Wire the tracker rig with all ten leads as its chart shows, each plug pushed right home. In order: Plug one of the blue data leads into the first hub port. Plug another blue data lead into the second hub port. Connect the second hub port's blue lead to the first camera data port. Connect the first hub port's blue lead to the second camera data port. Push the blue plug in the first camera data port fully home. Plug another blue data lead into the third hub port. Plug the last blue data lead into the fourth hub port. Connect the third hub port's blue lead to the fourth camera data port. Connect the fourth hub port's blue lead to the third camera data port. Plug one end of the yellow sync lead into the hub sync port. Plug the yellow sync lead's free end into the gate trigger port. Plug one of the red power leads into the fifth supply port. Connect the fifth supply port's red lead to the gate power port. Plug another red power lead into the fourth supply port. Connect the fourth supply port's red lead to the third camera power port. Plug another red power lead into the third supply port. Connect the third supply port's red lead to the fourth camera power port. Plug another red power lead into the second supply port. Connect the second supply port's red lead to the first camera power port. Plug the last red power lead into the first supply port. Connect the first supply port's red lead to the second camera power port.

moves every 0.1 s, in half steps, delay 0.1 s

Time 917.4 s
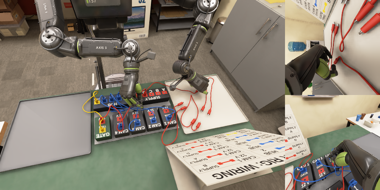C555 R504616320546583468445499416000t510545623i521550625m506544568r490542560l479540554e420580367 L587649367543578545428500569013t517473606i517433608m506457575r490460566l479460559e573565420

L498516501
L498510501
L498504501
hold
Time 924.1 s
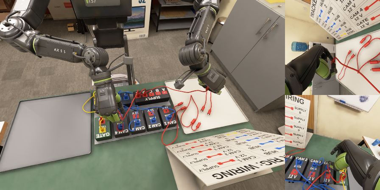C555 R486611304533594492502491400014t514526624i516567625m506543574r490541566l478539559e396568359 L575610337532587537424501565003t518468607i519444608m506454562r490456556l478458551e566549406

R464496473493466511500 L419494463473494521500
R462496472493468511500 L415496480470492521500e489506490
R463496474491468512500 L413496488470490521500e493506493
R464496473490466511500e482484497 L412496491470490521500e490510492
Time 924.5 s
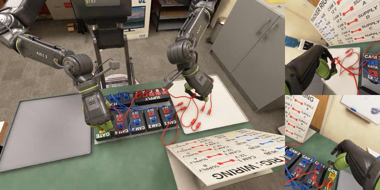C555 R477611296524597495531487406013t515527624i515567625m506543574r490541566l478539559e389563359 L554610327514598516420502559003t518468607i519444608m506454562r490456556l478458551e562551402

R463502474490466511500 L411498494472490520500e491514494
R465490470486466508500 L412492491469490519500
R461502475486468508500 L410502492469490519500
R459496476484470505500 L410498492468490517500
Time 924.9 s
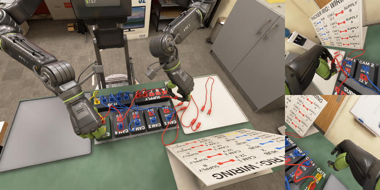C555 R470611290518598493553484416013t515527624i515567625m506543574r490541566l478539559e386561359 L537610324501600497415503553003t518468607i519444608m506454562r490456556l478458551e561554401

R454490483479476501500 L411498494468490517500
R446486489475480494500 L411500494468490517500e471520480
R440482495472484489500 L411502494469490514500
R439480496470488486500 L416506493469490514500
